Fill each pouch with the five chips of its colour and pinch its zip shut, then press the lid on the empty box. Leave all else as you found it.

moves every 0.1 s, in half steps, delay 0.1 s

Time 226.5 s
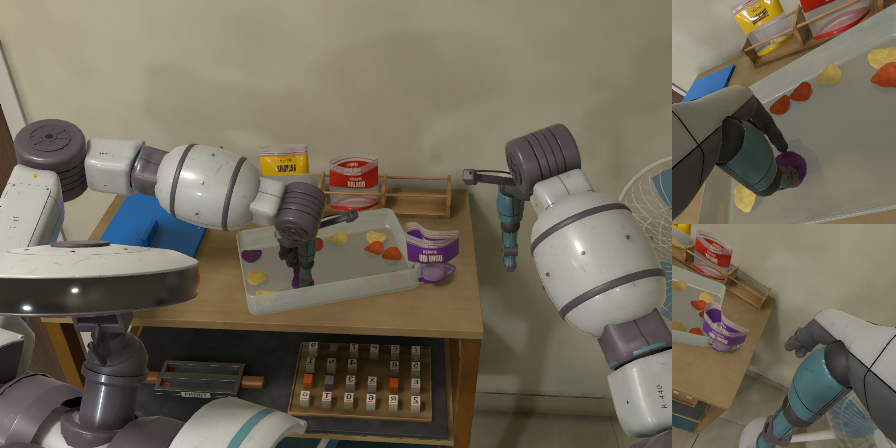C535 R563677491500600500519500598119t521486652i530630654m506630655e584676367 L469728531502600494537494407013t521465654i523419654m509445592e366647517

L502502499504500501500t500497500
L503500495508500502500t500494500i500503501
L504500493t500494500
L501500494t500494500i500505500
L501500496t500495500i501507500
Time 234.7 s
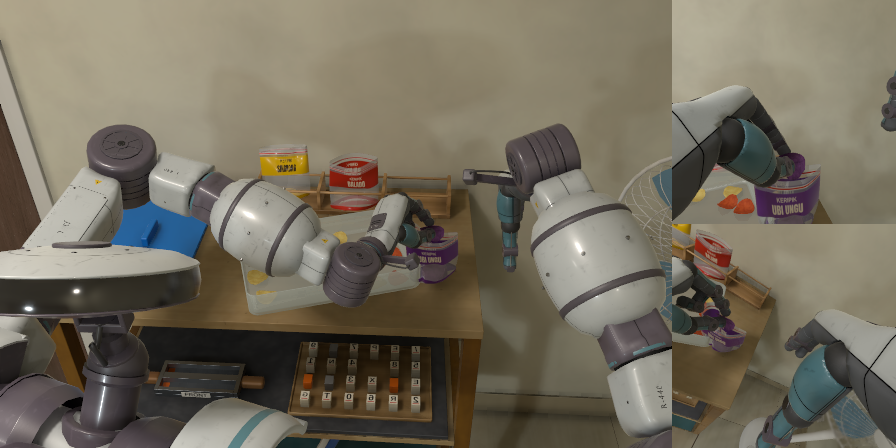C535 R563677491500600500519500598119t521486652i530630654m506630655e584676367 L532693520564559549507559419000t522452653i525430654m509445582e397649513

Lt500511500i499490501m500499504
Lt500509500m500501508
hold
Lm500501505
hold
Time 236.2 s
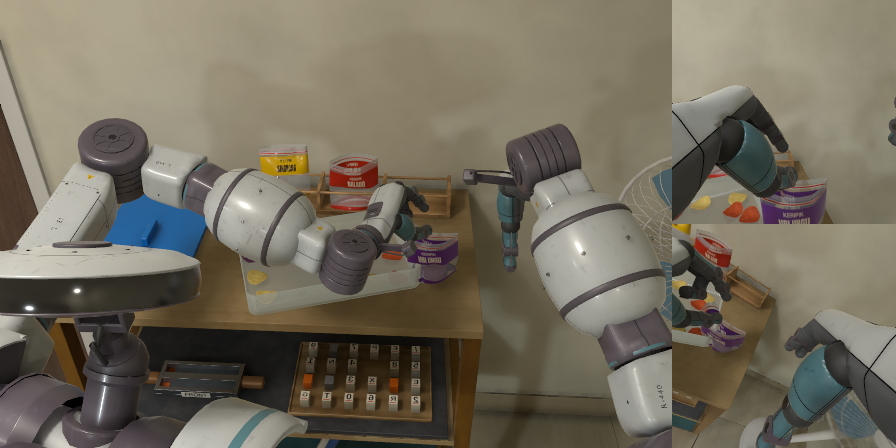C535 R563677491500600500519500598119t521486652i530630654m506630655e584676367 L529687521562562549507558418012t522465653i523419655m509446592e394646513

L431496530485484527500e459470500
L419500538485482527500e450474502
L426506535483482527500e463478499
L440508529483482527500e478478497
L433514531483482529500e474482498
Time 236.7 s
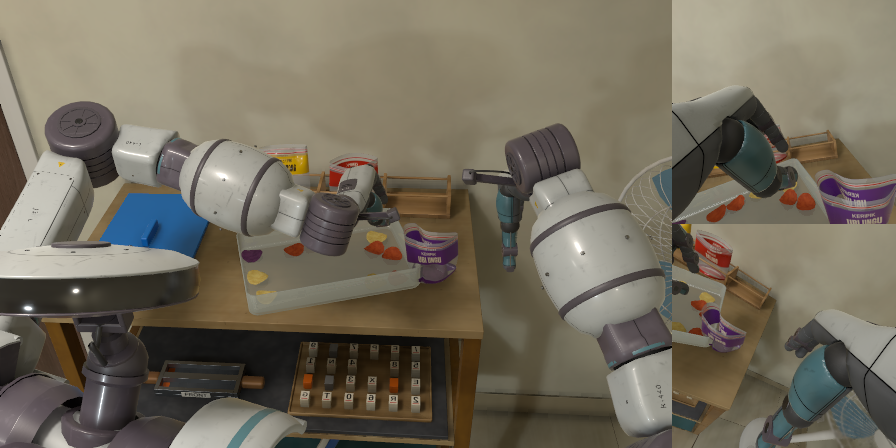C535 R563677491500600500519500598119t521486652i530630654m506630655e584676367 L510687529538580546508547412012t522465653i523419655m509446592e384638513

L419518538483484529500e459486500
L409518544485484527500e452488501
L409518544485484527500e459492500
L411520542483482527500e459494500
L411522542483482527500e461498501
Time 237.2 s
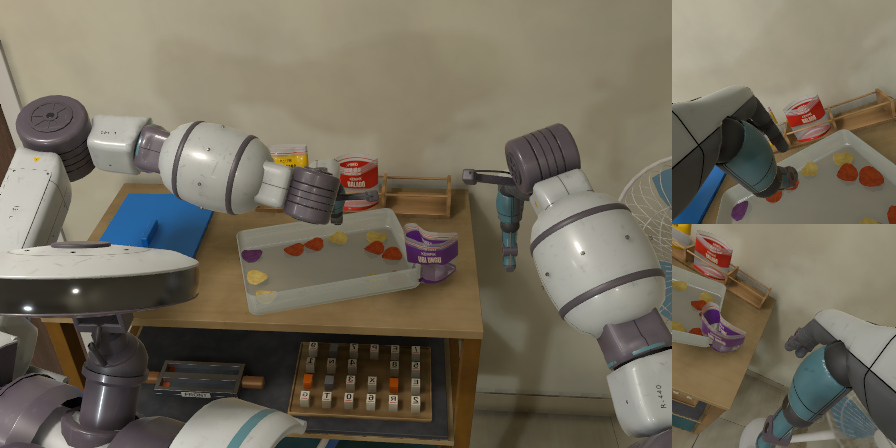C535 R563677491500600500519500598119t521486652i530630654m506630655e584676367 L486693539509593537511536407012t522465653i523419655m509446592e373634513

L411522542485484527500e463496499
L409520544485484527500e466494498
L409520544485484527500e471500499
L411522544485482527500e473502500
L411524544483482527500e475504500
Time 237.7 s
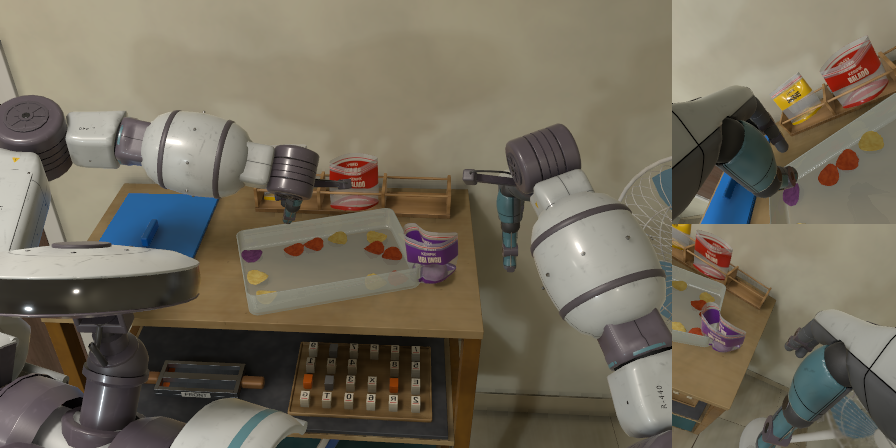C535 R563677491500600500519500598119t521486652i530630654m506630655e584676367 L460699550481596522518526405012t522465653i523419655m509446592e362634513

L418522542483484527500e484504500
L441516531485484529500e512500501
L462518522485484527500e536484496
L462536522489488520500e522482495
L451556523495492513500e500506502
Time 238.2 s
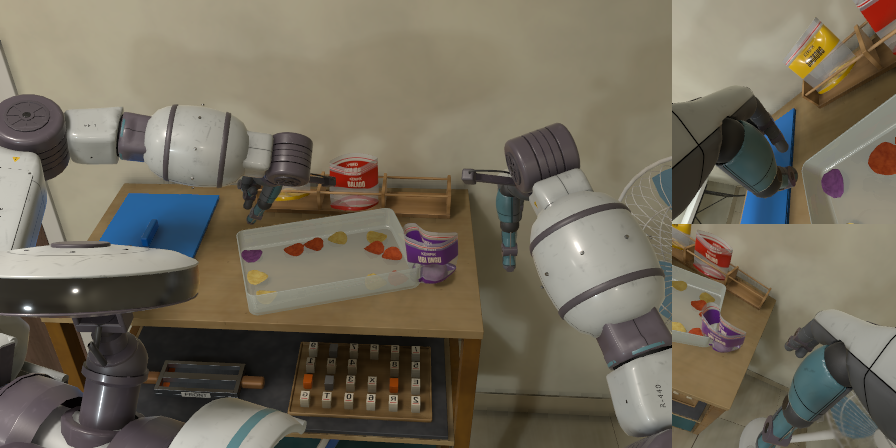C535 R563677491501600500519500598119t521486652i530630654m506630655e584676367 L442704558457590503527516405012t522465653i523419655m509446592e361633513

L458570519496494509500e496528509
L479568511497496505500e507536512
L495542503e511520507
Lt501502501e501508502
Lt503504502
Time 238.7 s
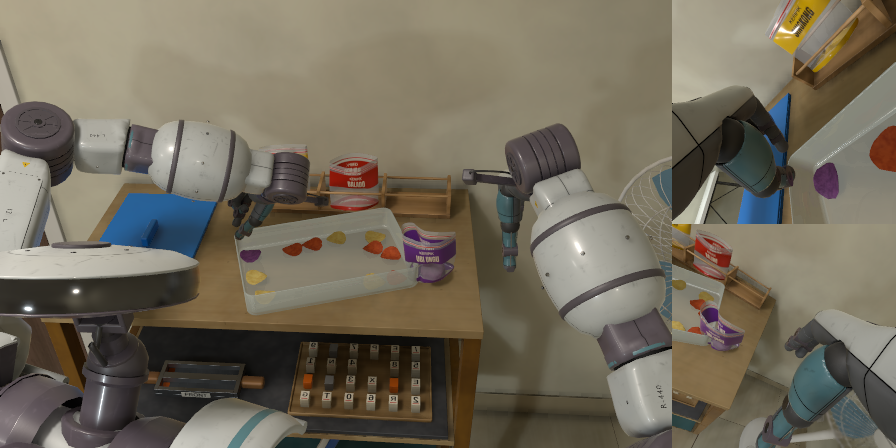C535 R563678491500600500519500598119t521486652i530630654m506630655e584676367 L436717561451587498530515406009t519462652i523419655m509446592e363637514

Lt503506502
hold
Lt504507502
hold
Lt501502500
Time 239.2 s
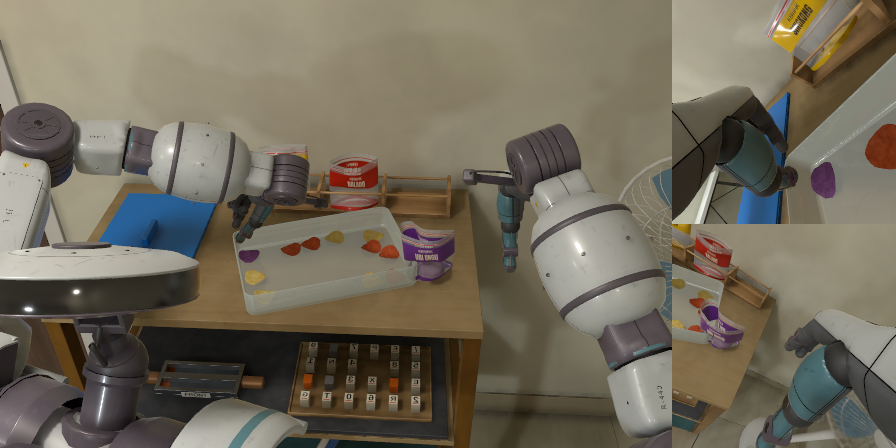C535 R563678491500600500519500598119t521486652i530630654m506630655e584676367 L435718561451587498530515406014t522467654i523419655m509446592e362638514

Lt499498499
hold
hold
L502524500t499499500
L504548499
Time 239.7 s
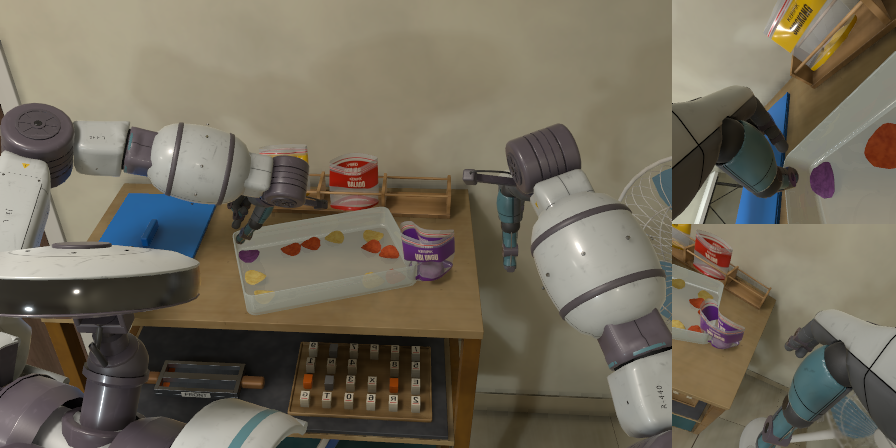C535 R563677491500600500519500598119t521486652i530630654m506630655e584676367 L435719561452587499530516406013t522466653i523419655m509446592e362638514

L502548499e513518505
L502530500e510508502
L508512502e510508502
L516504504
L519502507
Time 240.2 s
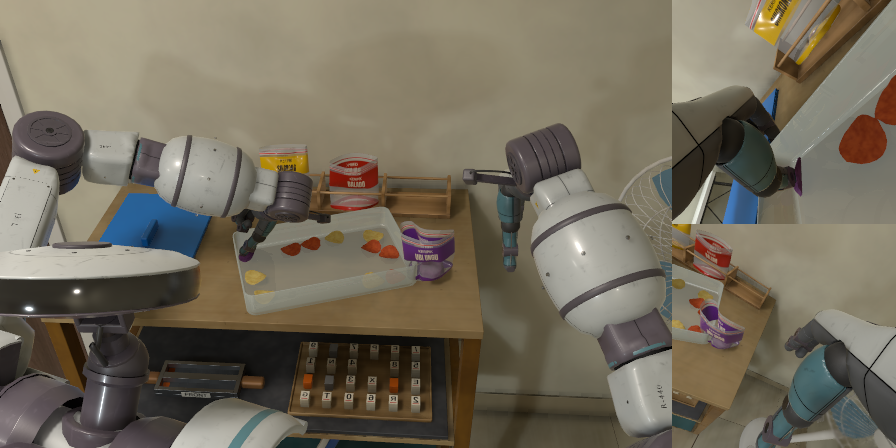C535 R563677491500600500519500598119t521486652i530630654m506630655e584676367 L437727561451587499530515406013t521465653i523419655m509446592e365642515

L518500509
L511500505
L504496501
L500472500t502501500
L500450500t501500500
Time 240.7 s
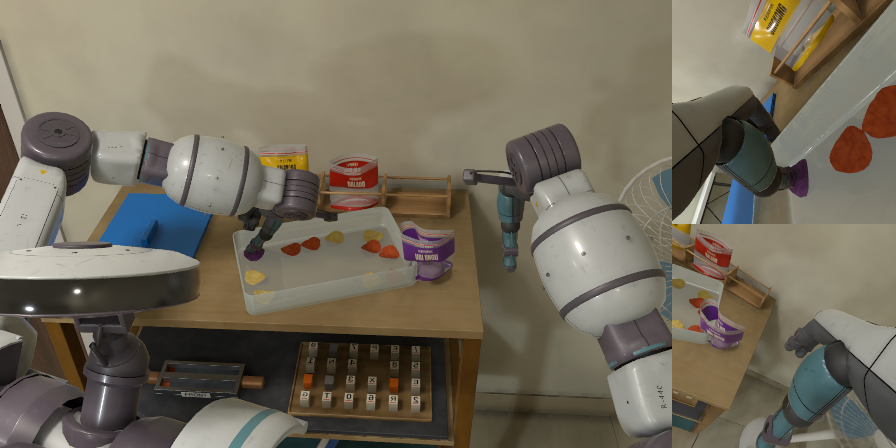C535 R563678491500600500519500598119t521486652i530630654m506630655e584676367 L440727563451587499530515406012t521465653i523419655m509446592e368643516

L500458498e498474493
hold
hold
hold
L500500502
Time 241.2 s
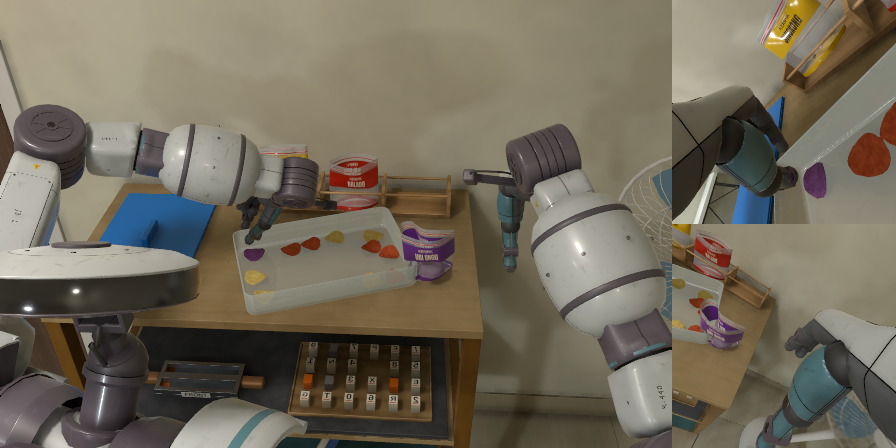C535 R563677491500600500519500598119t521486652i530630654m506630655e584676367 L440720562451587499530515406013t522465653i523419655m509446592e367639515

hold
hold
L500498500
hold
hold
hold
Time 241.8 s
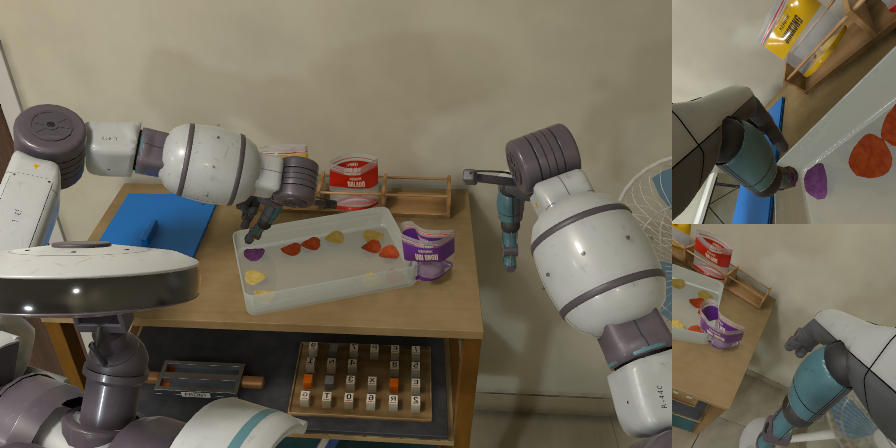C535 R563677491500600500519500598119t521486652i530630654m506630655e584676367 L440720563452587499530516406013t522465653i523419655m509446592e367639515

L500500498496512499500
L501500496492526498500
L499498496491532496500
L499498496491534494500
L499500496489534493500e448492494
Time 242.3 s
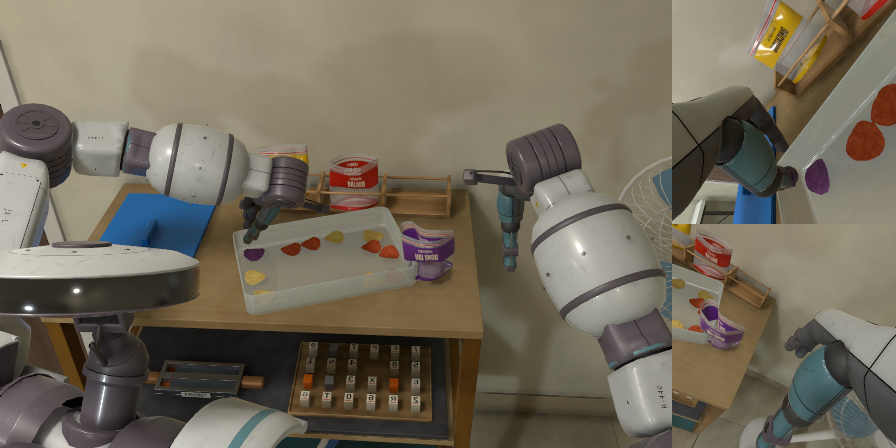C535 R563677491500600500519500598119t521486652i530630654m506630655e584676367 L440720562453588503512510401013t522465653i523419655m509446592e361638514

L501500494489536493500
L501498494489536493500
L501498496489534493500
L499500496489534493500
L501500496489534493500e449504492
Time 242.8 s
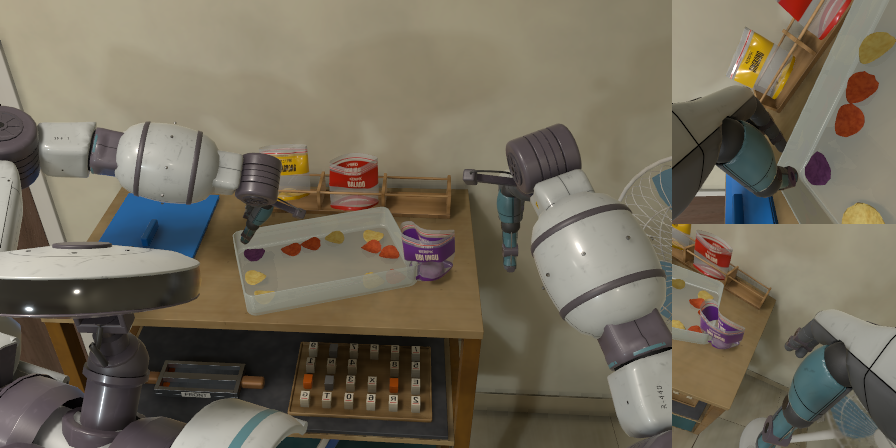C535 R563677491500600500519500598119t521486652i530630654m506630655e584676367 L441719561460591509479501402013t522465653i523418655m509446592e347638513

L501500496489534493500i499500500
L501500496489536493500
L501502496487536493500
L501500496487534493500i500501499e457508490
L501498496489534493500
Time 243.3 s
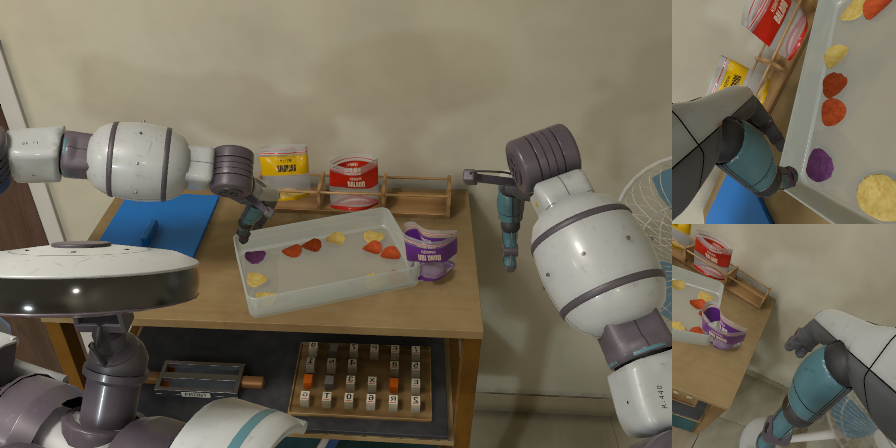C535 R563677491500600500519500598119t521486652i530630654m506630655e584676367 L441720560468594512448493415013t522465653i523418655m509446592e334641510

L501498494489536493500
L499500496489536495500
L499500498489534495500
L500500498487534493500
L501500496487534493500t499500500e473516493
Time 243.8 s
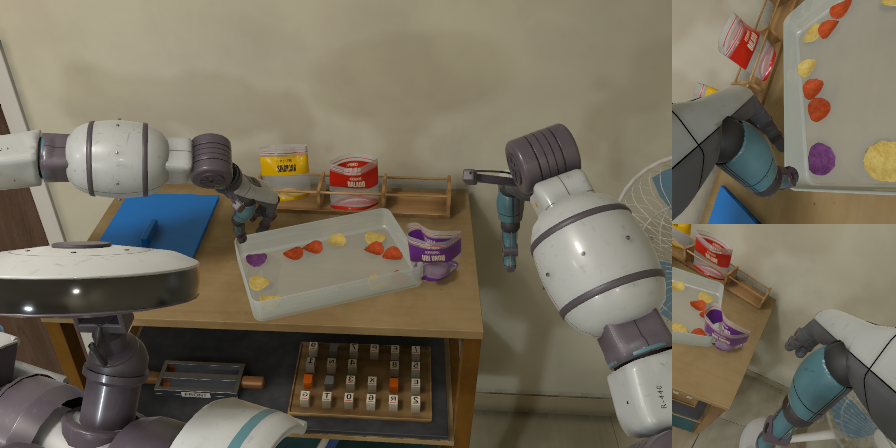C535 R563677491500600500519500598119t521486652i530630654m506630655e584676367 L442719559477597511421489440014t524465653i523417655m509446592e323645508

L501500496489536493500t498497499
L501500496489536493500t497494499i501506499m500500497
L500500498489536493500t496495499m500501496
L500500498489536493500e490518500
L500500498489536493500m500500496
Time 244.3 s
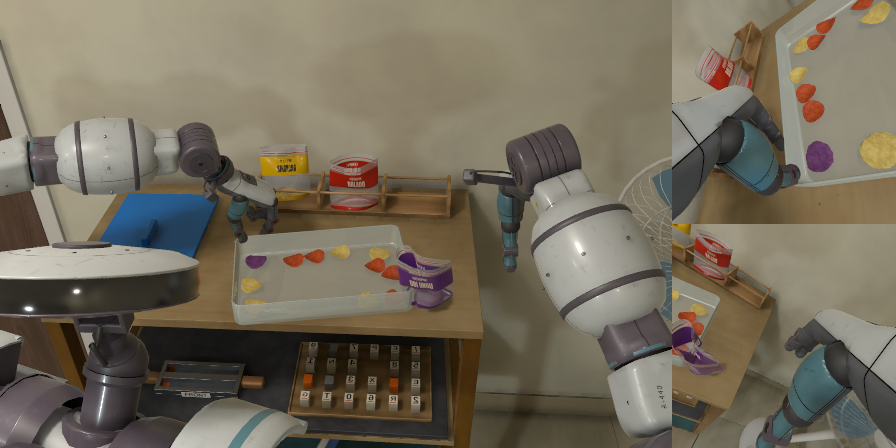C535 R563677491500600500519500598119t521486652i530630654m506630655e584676367 L443719558485598509407489466012t526464653i523416655m509446589e320649507

L500500498489538495500
L500502498489538495500m500500496
L502500499489536495500m500500496
L500500498489532495500t497497499
L500502498491528496500i501505499m500499499e511518507
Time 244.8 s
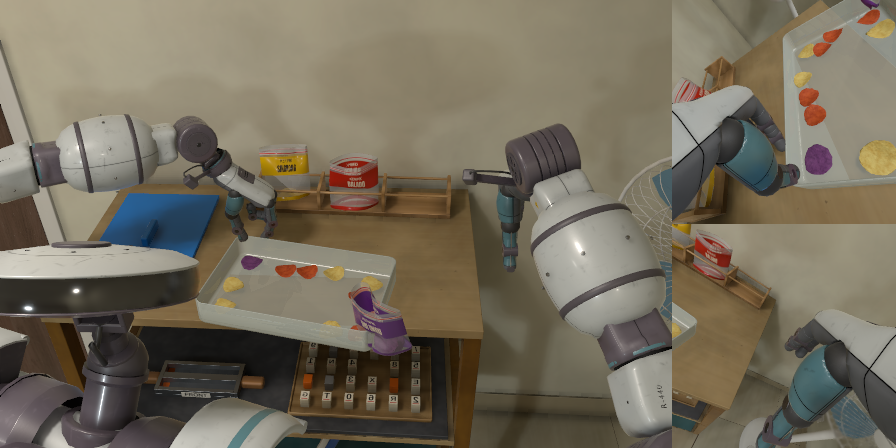C535 R563677491500600500519500598119t521486652i530630654m506630655e584676367 L443719557491600503400491499011t526463653i523417655m509446583e320656509

L502500500495516497500t496498499
Lm500500501
hold
Lt497497500
Li501506499m500500499
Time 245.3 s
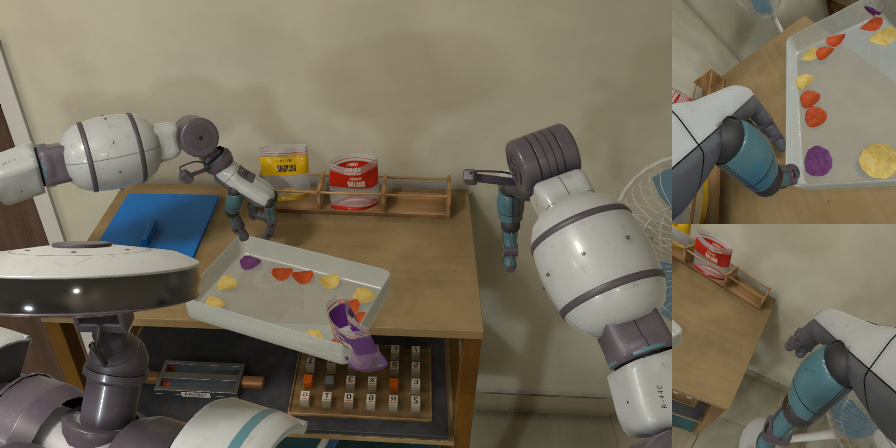C535 R563677491500600500519500598119t521486652i530630654m506630655e584676367 L443719557493600501401493508011t525463653i523417655m509446584e322658510

hold
L500502500t496498499
L500504500t496499499i500504499
Lm500500502
Lt496500500i500503499m500500503
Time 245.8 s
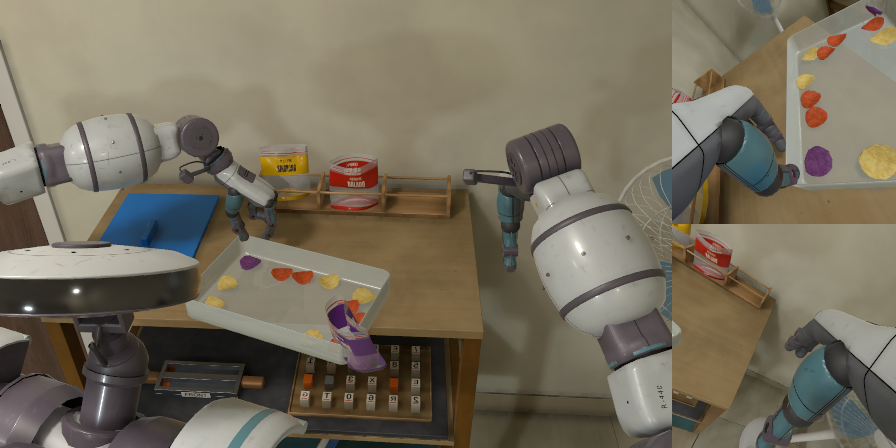C535 R563677491500600500519500598119t521486652i530630654m506630655e584676367 L443719557493600501401493508011t525463653i523417655m509446583e322658510

Lt497498500i501504499
Lt497497500i501506499
Lm500500499
L499502496496508501500m500500498
L497502487489520502500t496498499i500505499
L496504481485530504500t496499499i500504499
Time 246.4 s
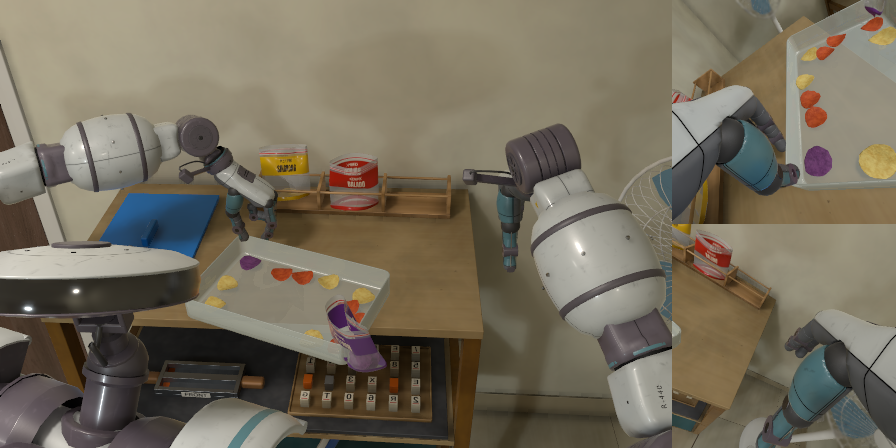C535 R563677491500600500519500598119t521486652i530630654m506630655e584676367 L443719557493600500401493510011t526463653i523417655m509446584e323658510

L497504479482534506500t496500499i501503499m499500502
L497504479480536507500t496500500m499500503e542510514
L497502479480536507500t496499500i501504499m500500503e548510516
L497502479482534506500t496497500i501506499m500500501e548510516
L496502481482530506500i501507499m500500498e544508513
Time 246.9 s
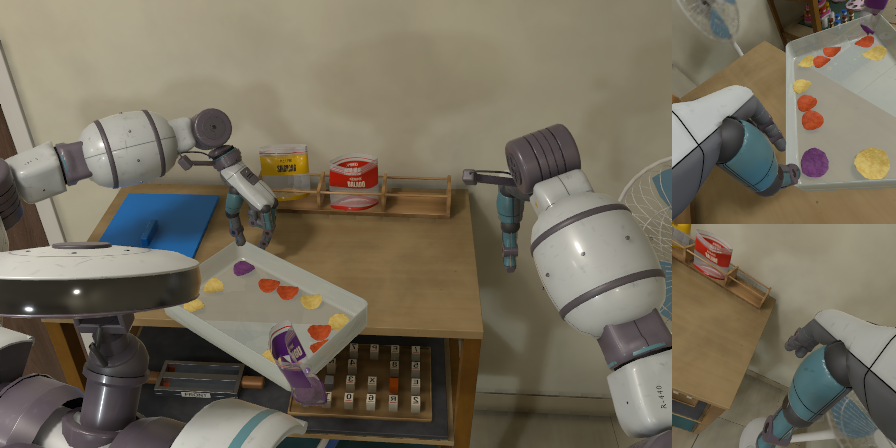C535 R563678491500600500519500598119t521486652i530630654m506630655e584677367 L442719551486598488408492539012t526463653i523417655m509446586e332662514

L497502485486522505500m500499497
L499502494493512502500
Lt496498499i501504499
Lt495499499m500500501
Lt495500500i500503500m500501502
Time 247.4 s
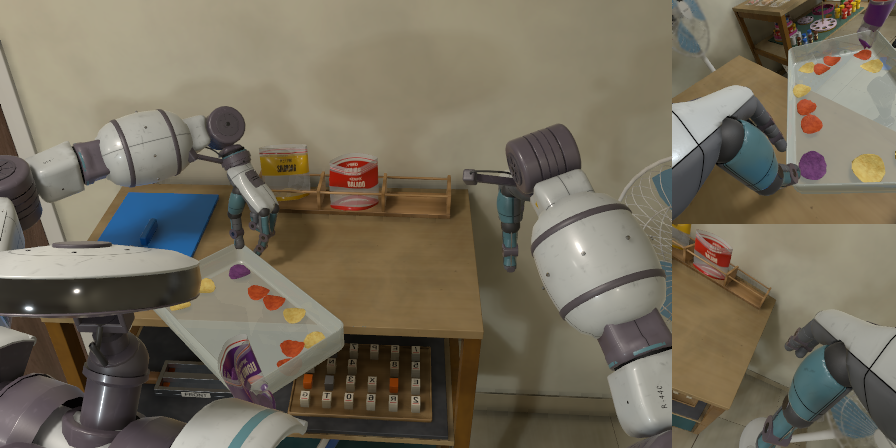C535 R563677491500600500519500598119t521486652i530630654m506630655e584676367 L442719547481596482416493553012t527463653i523418655m509445584e338663516

Lm500501503
Lt495498500i501505499
Lt495499500
Lt495500500i501504499
Li500503499m500500501
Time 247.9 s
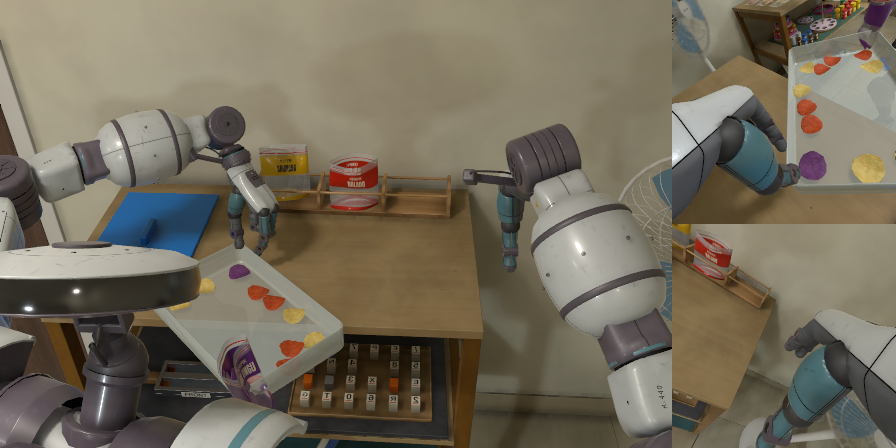C535 R563677491500600500519500598119t521486652i530630654m506630655e584676367 L442719547480596482416493553011t527463653i523417655m509446586e338663516

Lm500500502
Lt495501500m500500502
Li500503500m500500502
Lm500500502
hold
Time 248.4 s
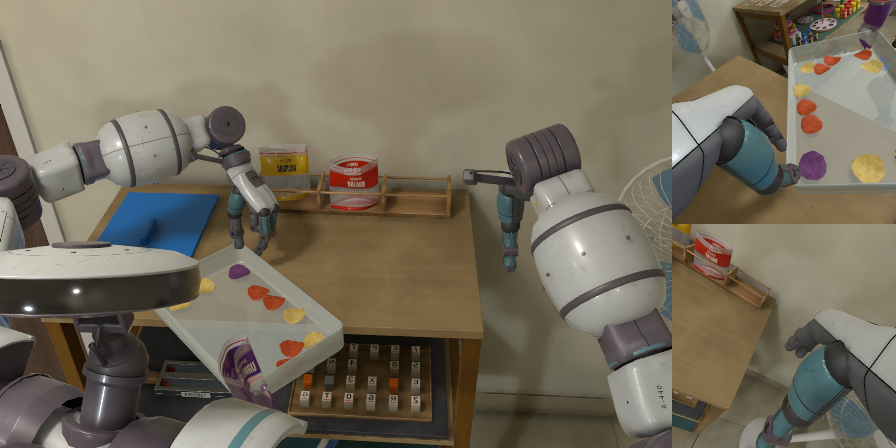C535 R563677491500600500519500598119t521486652i530630654m506630655e584676367 L442719547480596482416493553012t526463653i523417655m509446589e339663516

Li500502499
Lm500500501
hold
hold
hold
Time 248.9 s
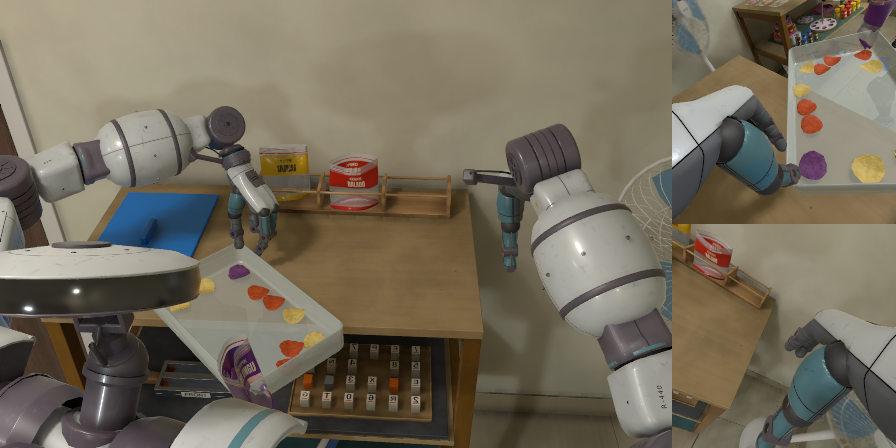C535 R563677491500600500519500598119t521486652i530630654m506630655e584676367 L442719547480596482416493553012t526463653i523417655m509446591e339663516

Lm500500501
hold
hold
hold
hold
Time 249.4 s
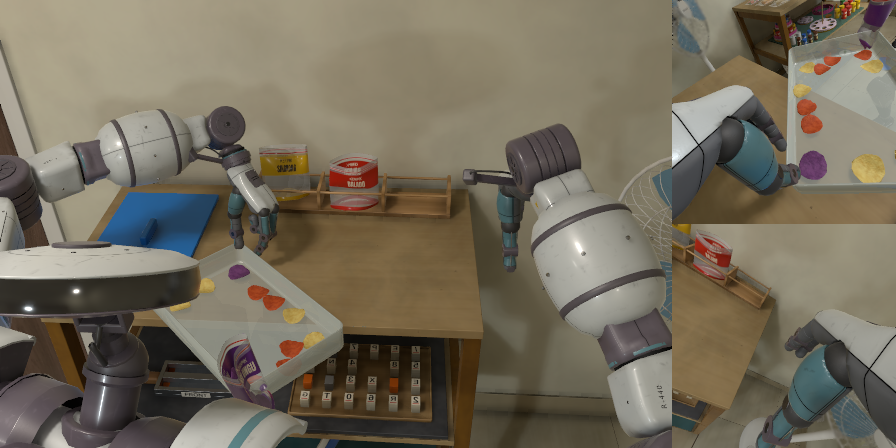C535 R563677491500600500519500598119t521486652i530630654m506630655e584676367 L442719547480596482416493553012t526463653i523417655m509446591e339663516

hold
Li500503500
Lm500500499
hold
hold
R493502502
